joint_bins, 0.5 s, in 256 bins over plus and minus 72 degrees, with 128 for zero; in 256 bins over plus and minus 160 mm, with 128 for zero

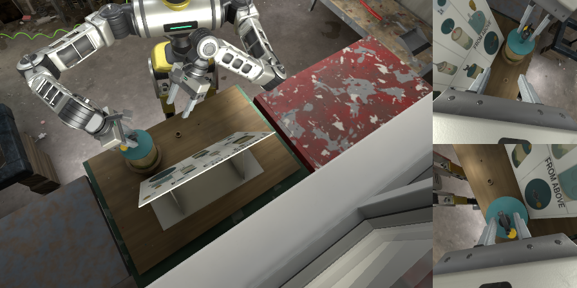R joints 95 51 -77 88 -69 97 -59, 466 -217 1093, -7 35 -94, 98 19 0, 37. L joints 80 11 -50 107 -109 99 27, 418 -56 1156, 32 -47 -82, -83 -55 -1, 60. Torso joints 429. Base. Camera 835 -42 1793, -39 11 -91, 20 98 3

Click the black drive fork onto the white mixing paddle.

135 125 131 123 131 136 130 85 128 128 128 128 128 128 128 139 128 128 128 128
